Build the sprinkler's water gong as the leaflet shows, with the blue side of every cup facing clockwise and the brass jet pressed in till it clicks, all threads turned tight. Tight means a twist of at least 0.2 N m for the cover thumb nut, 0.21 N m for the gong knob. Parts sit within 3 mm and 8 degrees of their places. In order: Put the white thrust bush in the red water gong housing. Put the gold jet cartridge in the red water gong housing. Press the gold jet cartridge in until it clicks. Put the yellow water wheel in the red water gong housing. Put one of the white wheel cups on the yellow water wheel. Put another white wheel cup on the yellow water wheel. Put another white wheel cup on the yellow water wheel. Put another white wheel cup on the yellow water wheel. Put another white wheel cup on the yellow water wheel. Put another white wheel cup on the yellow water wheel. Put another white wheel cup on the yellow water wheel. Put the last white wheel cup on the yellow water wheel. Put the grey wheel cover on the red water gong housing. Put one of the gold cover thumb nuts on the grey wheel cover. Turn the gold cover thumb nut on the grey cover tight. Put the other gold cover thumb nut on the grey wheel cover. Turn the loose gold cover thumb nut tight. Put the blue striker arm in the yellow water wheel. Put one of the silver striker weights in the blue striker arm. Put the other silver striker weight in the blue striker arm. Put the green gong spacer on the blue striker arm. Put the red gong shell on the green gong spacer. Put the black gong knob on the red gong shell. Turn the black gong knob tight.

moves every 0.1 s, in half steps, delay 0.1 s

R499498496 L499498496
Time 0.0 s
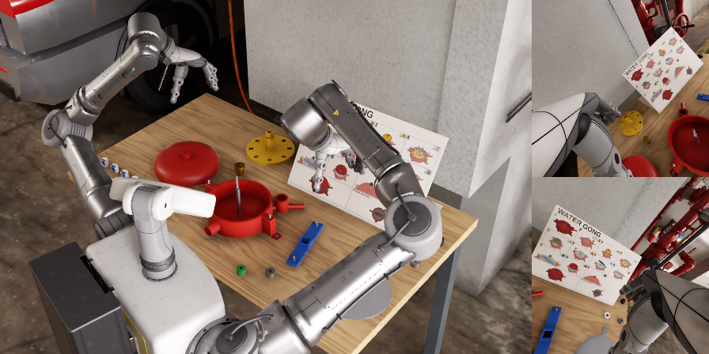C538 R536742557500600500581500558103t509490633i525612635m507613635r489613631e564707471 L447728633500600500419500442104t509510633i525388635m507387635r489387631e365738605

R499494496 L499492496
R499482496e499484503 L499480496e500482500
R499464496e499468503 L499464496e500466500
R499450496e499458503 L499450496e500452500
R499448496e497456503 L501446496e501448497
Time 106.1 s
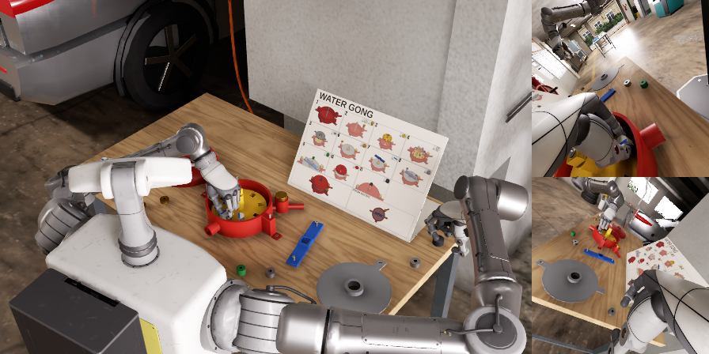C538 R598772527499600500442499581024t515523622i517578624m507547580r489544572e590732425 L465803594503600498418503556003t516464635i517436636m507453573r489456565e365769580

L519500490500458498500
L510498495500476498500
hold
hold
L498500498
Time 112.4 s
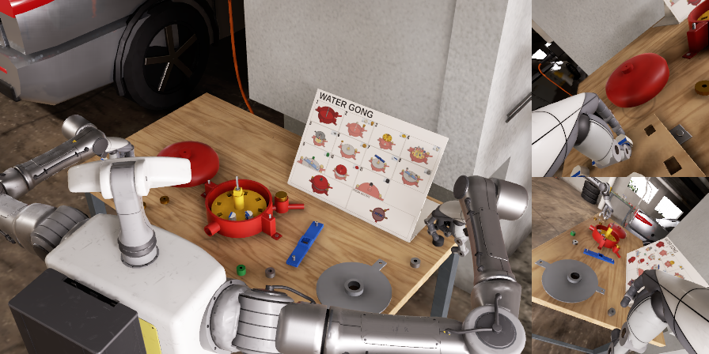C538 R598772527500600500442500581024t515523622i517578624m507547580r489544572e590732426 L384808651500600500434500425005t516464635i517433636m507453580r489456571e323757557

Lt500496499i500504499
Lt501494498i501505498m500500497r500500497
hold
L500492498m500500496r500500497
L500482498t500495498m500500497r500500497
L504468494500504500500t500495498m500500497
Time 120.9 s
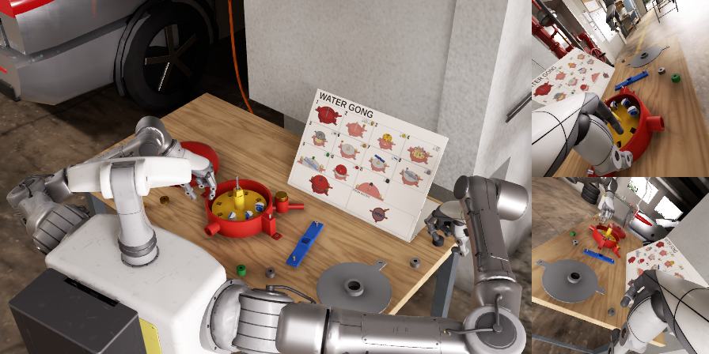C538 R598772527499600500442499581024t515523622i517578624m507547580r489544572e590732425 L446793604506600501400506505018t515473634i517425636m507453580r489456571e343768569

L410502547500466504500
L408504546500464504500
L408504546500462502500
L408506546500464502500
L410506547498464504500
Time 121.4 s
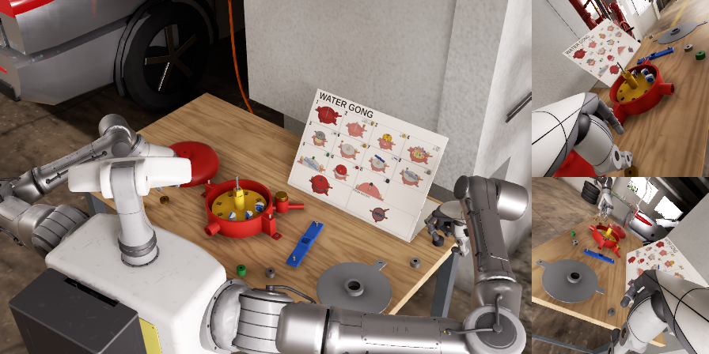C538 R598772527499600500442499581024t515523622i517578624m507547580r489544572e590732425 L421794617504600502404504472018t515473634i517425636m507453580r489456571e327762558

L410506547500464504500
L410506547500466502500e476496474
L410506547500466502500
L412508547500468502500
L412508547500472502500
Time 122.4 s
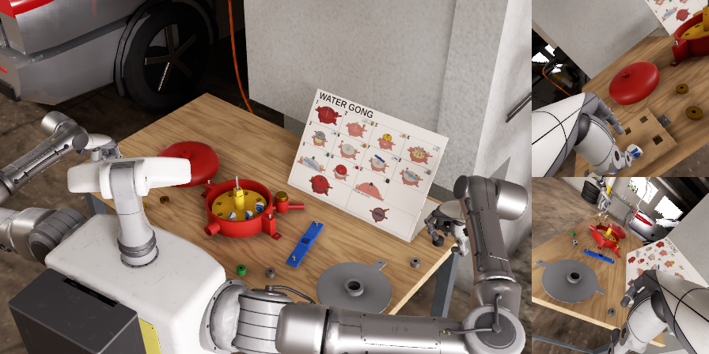C538 R598772527500600500442500581024t515523622i517578624m507547580r489544572e590732426 L374798642501600500432501426018t515473634i517425636m507453580r489456571e315757547

hold
L500498496
hold
L504504494
L515512487502500500500
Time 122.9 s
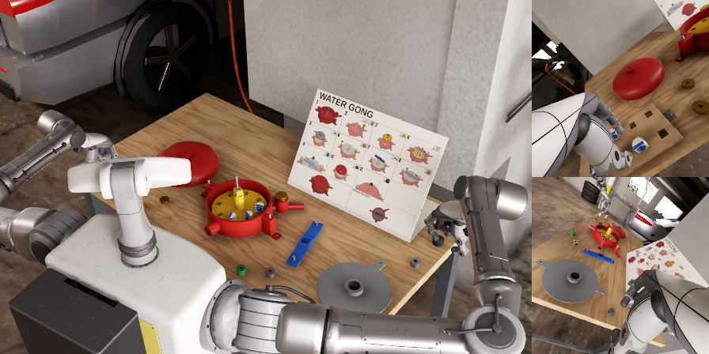C538 R598772527500600500442500581024t515523622i517578624m507547580r489544572e590732426 L372798643500600500434500425018t515473634i517425636m507453580r489456571e315757547

L517522483
L511534487
L505538492
L502530496
L500516498
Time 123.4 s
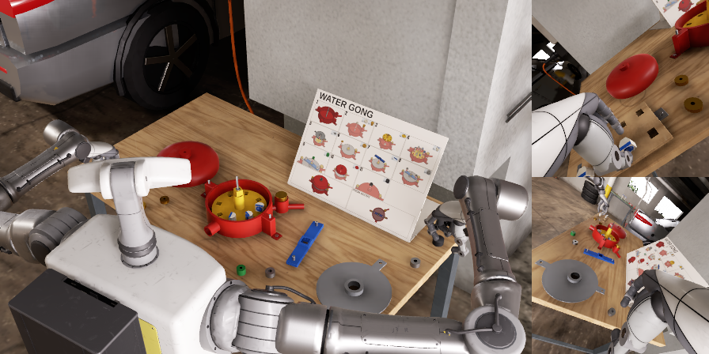C538 R598772527500600500442500581024t515523622i517578624m507547580r489544572e590732426 L375805641500600500434500425018t515473634i517425636m507453580r489456571e316761545

hold
hold
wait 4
L500496496
hold
L500498498
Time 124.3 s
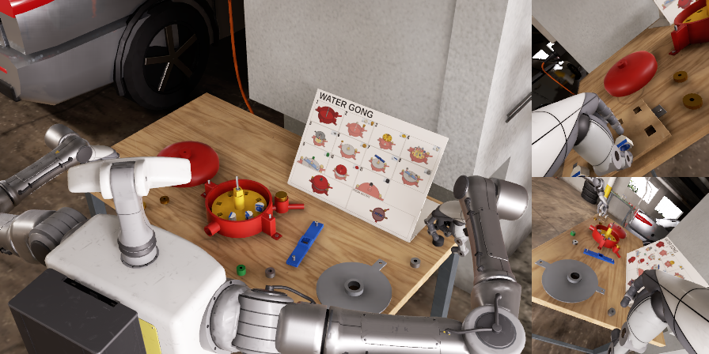C538 R598772527500600500442500581024t515523622i517578624m507547580r489544572e590732426 L375808640500600500434500425018t515473634i517425636m507453580r489456571e316762545

hold
Lt500498500i499503500
Lt501495500i500506500
Lt501495500i500506500
Lt501495500i501507500
Lt501496500i501506500
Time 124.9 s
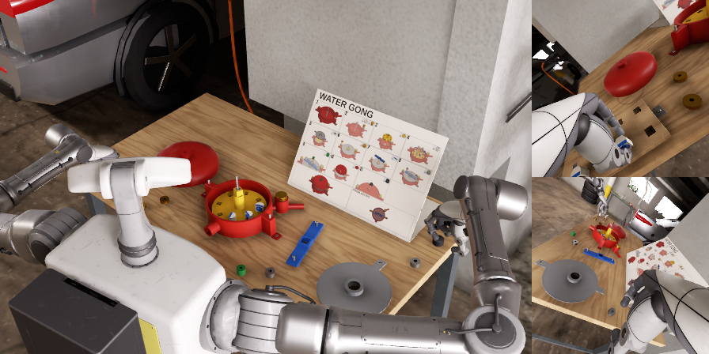C538 R598772527500600500442500581024t515523622i517578624m507547580r489544572e590732426 L375808640500600500434500425010t515468634i517431636m507453580r489456571e316762545

Lt501496500i501507500
Lt500496500i500506500
Lt500498500i500503499
Lt500495498i500506497m500500498r500500498
Lm500500496r500500497
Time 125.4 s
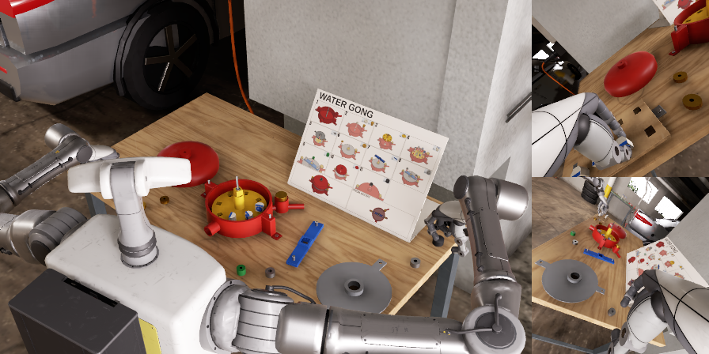C538 R598772527500600500442500581024t515523622i517578624m507547580r489544572e590732426 L375807640500600500434500425005t516466635i517437636m507453580r489456571e316762545

L500496498t501492498i501507498r500500497
L500488498t501493499m500500497r500500497
L502476496m500500497r500500497
L511460491500508500500
L527448484500516500500t500493498m500500498r500499498
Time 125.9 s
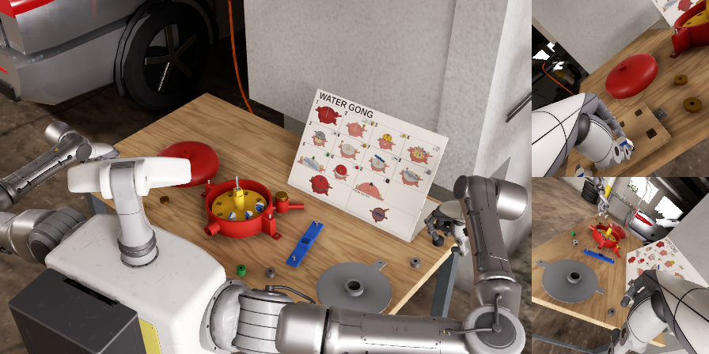C538 R598772527500600500442500581024t515523622i517578624m507547580r489544572e590732426 L376804640500600500433500426004t516466635i517437636m507453574r489456566e316761545

L553446472500528500500
L576456460500542500500
L588464455500552500500
L590472453500556500500
L590478453498560500500
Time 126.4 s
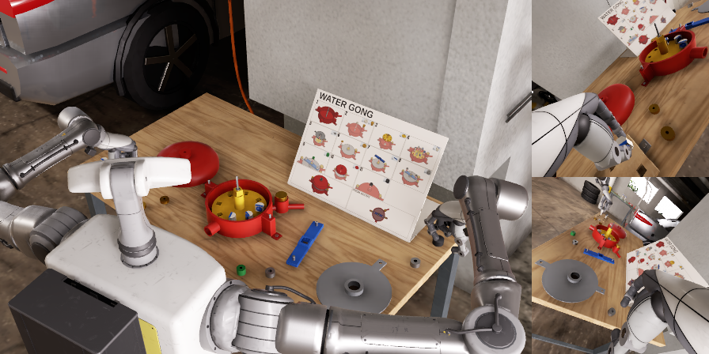C538 R598772527500600500442500581024t515523622i517578624m507547580r489544572e590732426 L394793631499600501411500454004t516465634i517437636m507453573r489455564e318755551

L588480453498562500500
L586484455498564498500
L584486457498564498500
L582488459498564498500
L584490457500562498500
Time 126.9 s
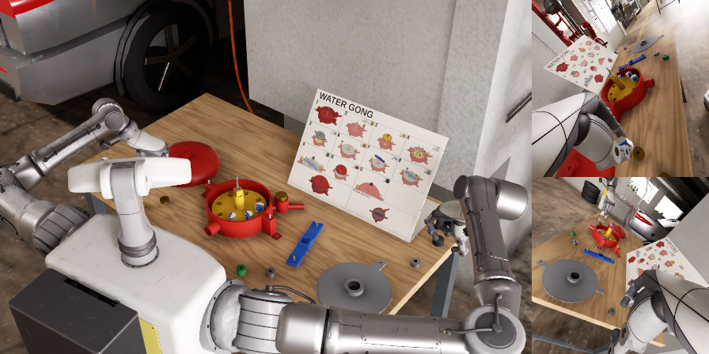C538 R598772527500600500442500581024t515523622i517578624m507547580r489544572e590732426 L417789620500600501401500510004t516465634i517437636m507453573r489455564e330756564

L586492455500562500500
L588494455498562500500t500493498m500500499
L590496455498562500500t500493498
L592498454500558500500t500493498
L592504452500554500500t500493498
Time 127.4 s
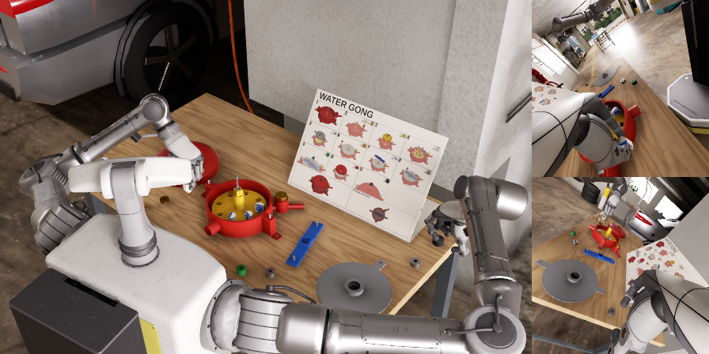C538 R598772527500600500442500581024t515523622i517578624m507547580r489544572e590732425 L441788608500600500423500564004t516465634i517437636m507452573r489455564e353760579

L588512453500548500500t500493499
L569528462500536500500t500493499
L548542474500522500500t500493498
L523540486500510498500t500493498
L504528494t500493498
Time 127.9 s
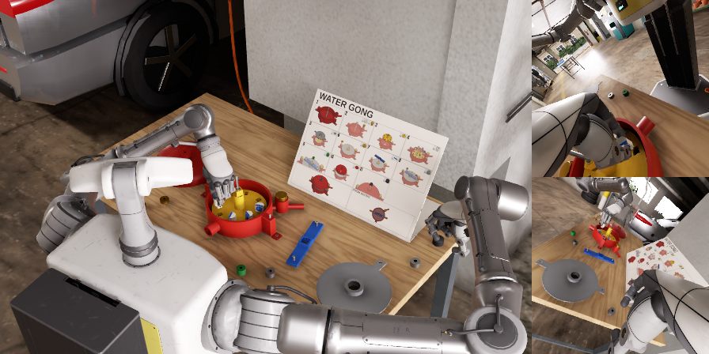C538 R599772527499600500442500581024t515523622i517578624m507547580r489544572e590732425 L461795599499600500450499586004t516465635i517437636m507452572r489455564e376765585

L496512500500500498500t499493498
L496502500t499493498
Lt499493498
Lt499493498
Lt499493498
Lt499493498
L496500500t499493498
Lt499493498
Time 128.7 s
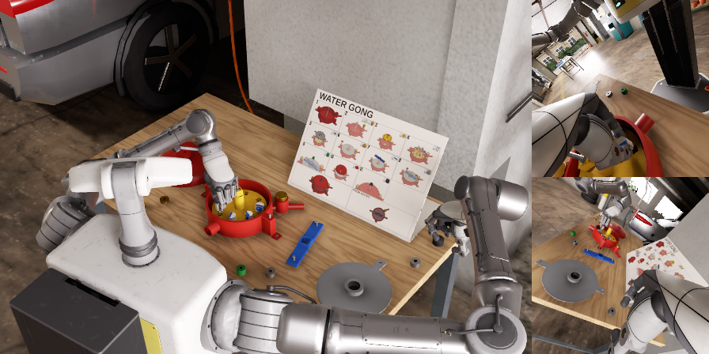C538 R599772527499600500442500581024t515523622i517578624m507547580r489544572e590732425 L461798599500600500450500587004t516465634i517437636m507452572r489455564e377767584

Lt499493498
Lt499493498
Lt499493498
Lt499493498
L496500500t499493498
L492502497t499493498
L492506497t499493498
L494508499t499493498
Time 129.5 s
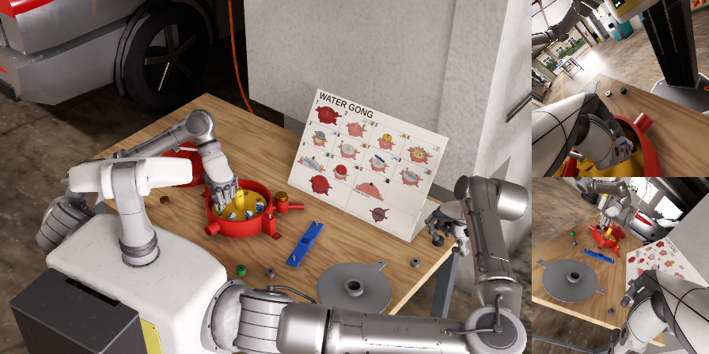C538 R599772527499600500442500581024t515523622i517578624m507547580r489544572e590732425 L460798599500600500450500587004t516465634i517437636m507452572r489455564e376767584

L498510500t499493498
L498512498t499493498
L498510498t499493498
Lt499493498
Lt499493499
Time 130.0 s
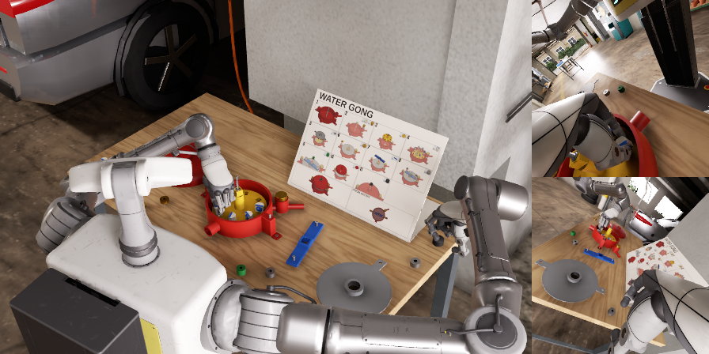C538 R599772527499600500442500581024t515523622i517578624m507547580r489544572e590732425 L460801598500600500450500587004t516465634i517437636m507452572r489455564e375769583

Lt499493499
Lt499493498
L498502500t499493498
L498506500t499493498
L501506494500492500500t499493498
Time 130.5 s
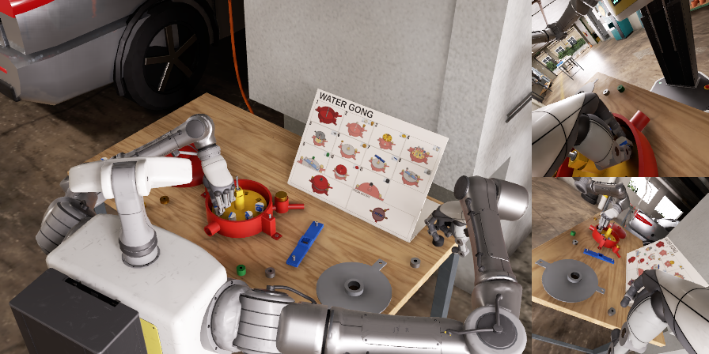C538 R599772527499600500442500581024t515523622i517578624m507547580r489544572e590732425 L460802599500600500450500587004t516465634i517437636m507452572r489455564e376769583

L505502486500474500500t499493498
L514498481500458500500t499493498
L518498477500446500500t499493498
L522498478500440498500t499493498
L526498478500438498500t499493498
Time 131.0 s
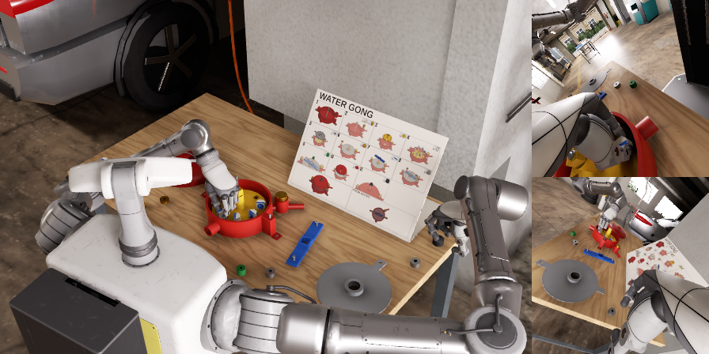C538 R598772527499600500442499581024t515523622i517578624m507547580r489544572e590732425 L463803595499600500427499569004t516465634i517437636m507452572r489455564e371772580

L526498482500444498500t499493498e492532477
L525500488500452498500t499493498
L517500493500466498500t499493498
L506498497500484498500t499493498
L500498498t499493498
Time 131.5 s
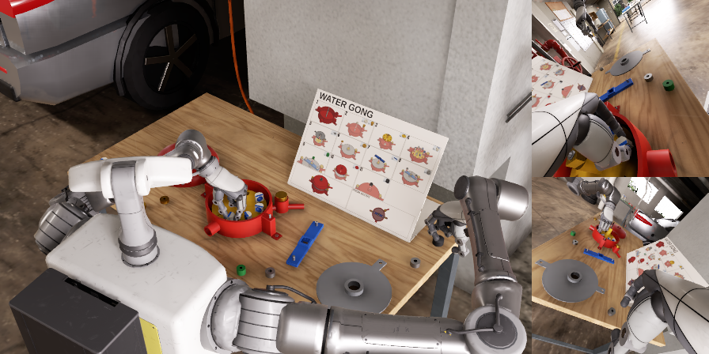C538 R599772527499600500442500581024t515523622i517578624m507547580r489544572e590732425 L470803592500600500404500528004t516465634i517437636m507452572r489455564e368779575

Lt499493498
Lt499493498
Lt499496499i500503499
Lt500500501i500501500
Lt500501500i500499500
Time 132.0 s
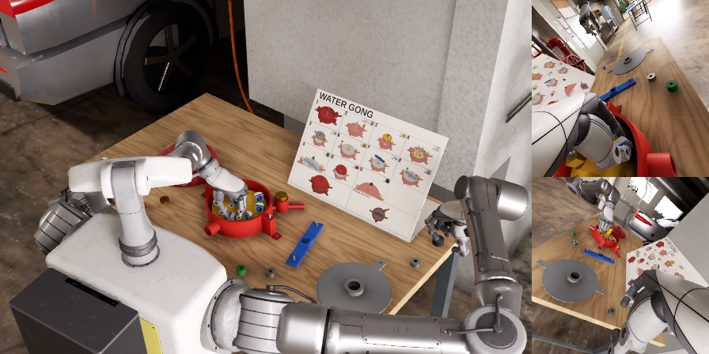C538 R599772527499600500442500581024t515523622i517578624m507547580r489544572e590732425 L470803591500600500403500526005t516466634i517437636m507452572r489455564e367779575

hold
Lt500501499i500499499
Li500498500
Lt499505500i499494500
Lt499507500i499490500m500501503r500501503
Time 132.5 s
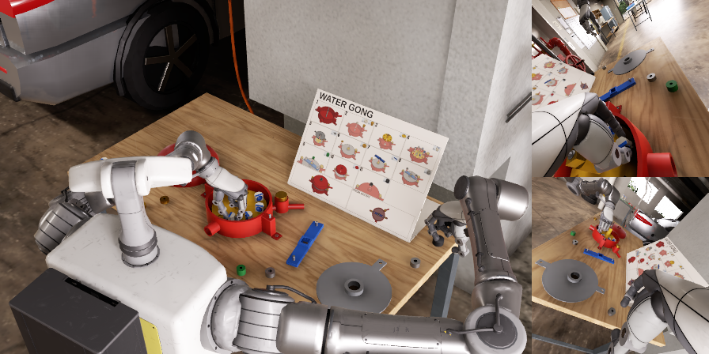C538 R599772527499600500442500581024t515523622i517578624m507547580r489544572e590732425 L470803591500600500404500526008t516468634i517435636m507452572r489455564e367779575

Li499491500m500502504r500501505
Lt500502500m500502504r500501505
Lm500500502r500500503
Lm500500502r500500502
L498492498
L498484498m499499502
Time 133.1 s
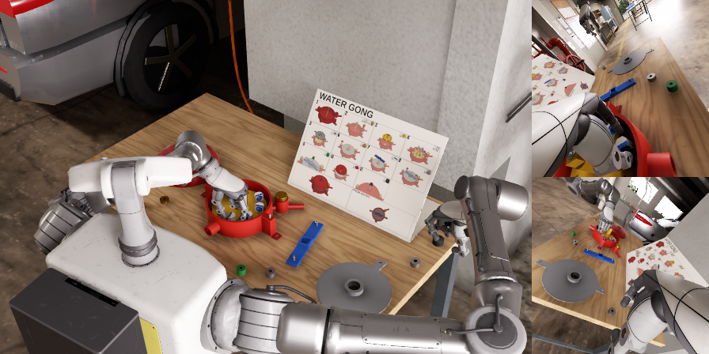C538 R599772527499600500442500581024t515523622i517578624m507547580r489544572e590732425 L470803591500600500404500526018t515474634i516425636m507454577r489456570e368779575

L494468501500498500500
L487452507500496500500i500501500
L468448521500492500500m500499501
L443456539500486500500
L423470554500480500500
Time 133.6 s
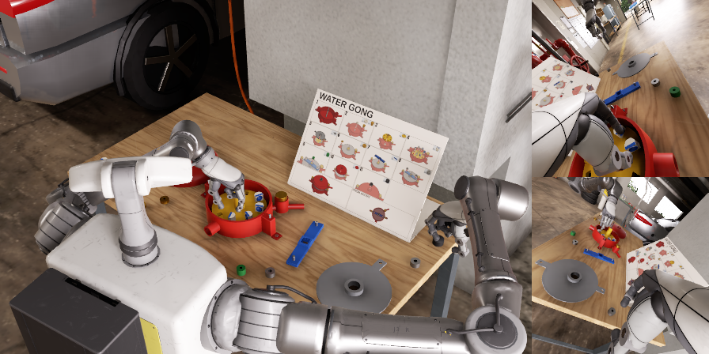C538 R599772527499600500442499581024t515523622i517578624m507547580r489544572e590732425 L467794594500600500403500523018t515474634i516425636m507454579r489457571e365774577

L415482559500478500500m500500501
L413490559500476500500
L415496559500472500500e444490475
L417500559500470502500
L415502559500470502500
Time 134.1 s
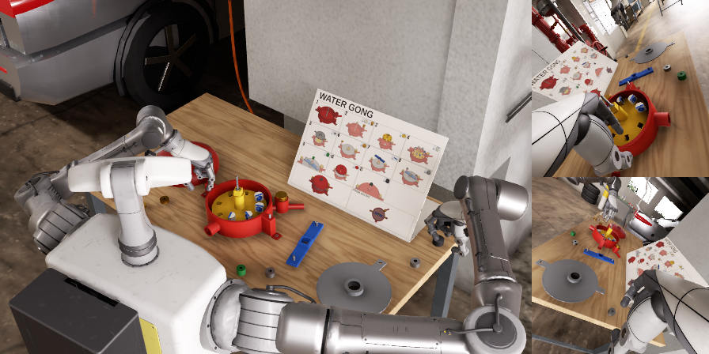C538 R598772527499600500442499581024t515523622i517578624m507547580r489544572e590732425 L445789609501600500400501501018t515474634i516425636m507453580r489457571e348768572

L415504559500468500500
L415506559502468500500
L415506559502466502500
L417506557500466502500
L417508559500468500500
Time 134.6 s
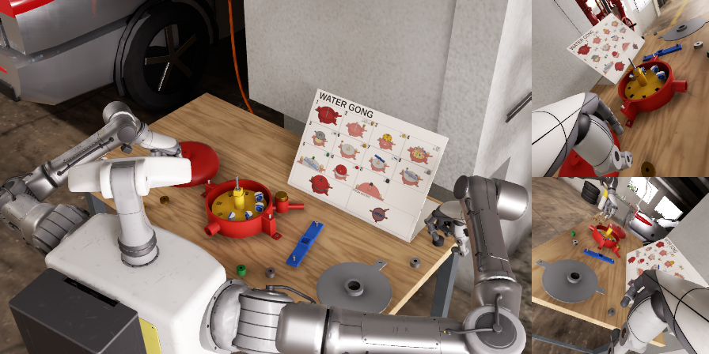C538 R598772527499600500442499581024t515523622i517578624m507547580r489544572e590732425 L422790626500600500404500471018t515474634i516425636m507453580r489457571e335765564

L417508559502468500500
L417510557502468502500e487500487
L417510557502470502500
L417512557502472502500
L417514557502472502500
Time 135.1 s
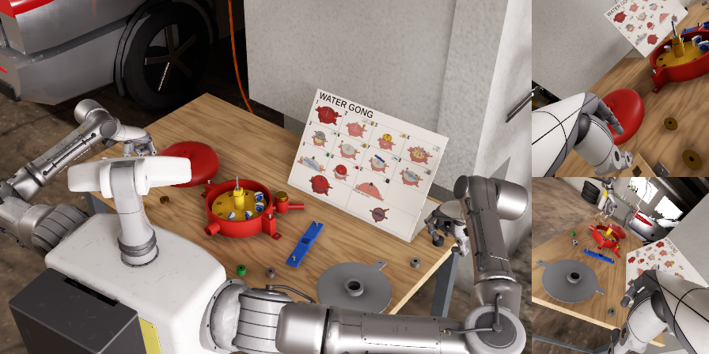C538 R598772527500600500442500581024t515523622i517578624m507547580r489544572e590732425 L399793642501600500417500444018t515474634i516425636m507453580r489457571e329763560

L417512559502474500500
L419512557502478500500
L428510550500484502500
L442508541500488502500
L464506527502492502500
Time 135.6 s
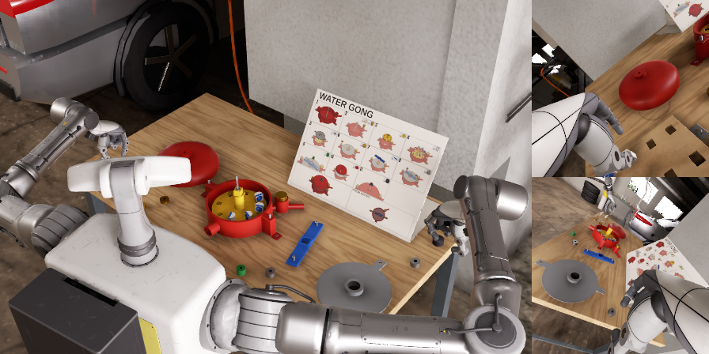C538 R598772527500600500442500581024t515523622i517578624m507547580r489544572e590732425 L377797658501600499431500428018t515474634i516425636m507453580r489457571e328761560

L485502509
hold
hold
hold
hold
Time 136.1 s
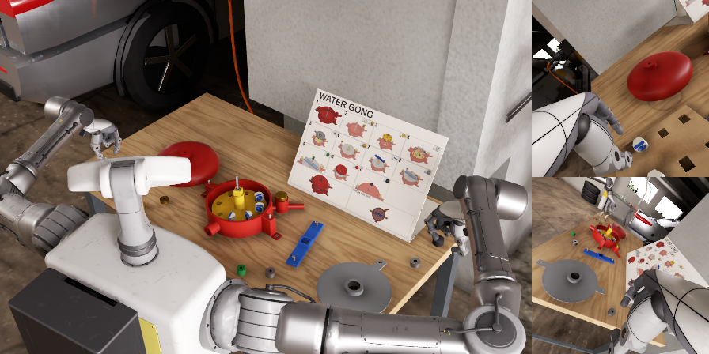C538 R598772527500600500442500581024t515523622i517578624m507547580r489544572e590732425 L372798661500600500434500425018t515474634i516425636m507453580r489457571e329761561

L502498498
L504498496
hold
hold
hold
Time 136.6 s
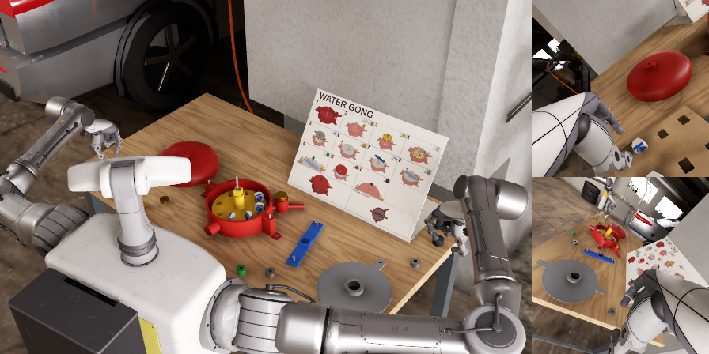C538 R598772527500600500442500581024t515523622i517578624m507547580r489544572e590732425 L372798661500600500434500425018t515474634i516425636m507453580r489457571e329761561

L509508491
L515520485500500498500
L511530487
L507534493
L502534496
